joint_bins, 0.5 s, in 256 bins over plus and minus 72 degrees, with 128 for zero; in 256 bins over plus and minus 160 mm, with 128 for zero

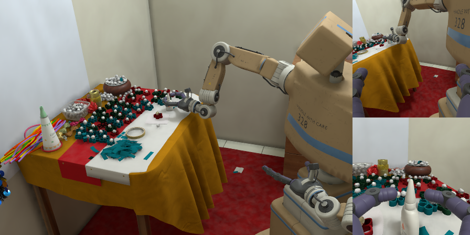R joints -56 118 6 107 -12 -98 -109, 416 -684 78, 51 -85 10, -86 -52 -1, 35, tips 0 -27 131, 0 25 131. L joints 34 49 -18 121 -58 38 140, 304 106 131, -16 -99 -7, -98 16 -13, 126, tips 0 75 146, 0 -74 147. Torso joints 306. Camera 945 878 869, -30 -82 -49, -92 38 -8

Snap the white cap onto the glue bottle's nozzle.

133 125 128 138 126 120 125 69 128 128 128 128 127 128 128 128 128 128 128 128 128 255 128 128 128 128 128 128 128
